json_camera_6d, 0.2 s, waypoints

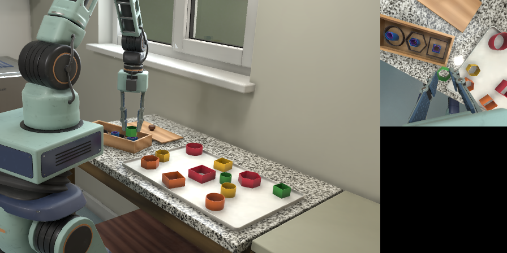R -198 -7 1438, -7 95 30, 100 6 2, 35. Base. Camera 557, 6 -95 -31
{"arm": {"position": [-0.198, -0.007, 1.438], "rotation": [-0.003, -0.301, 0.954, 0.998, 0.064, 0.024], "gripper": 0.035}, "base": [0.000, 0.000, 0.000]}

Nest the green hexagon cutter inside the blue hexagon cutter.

{"arm": {"position": [-0.229, -0.023, 1.482], "rotation": [0.004, -0.305, 0.952, 0.997, 0.072, 0.019], "gripper": 0.031}, "base": [0.000, 0.000, 0.000]}
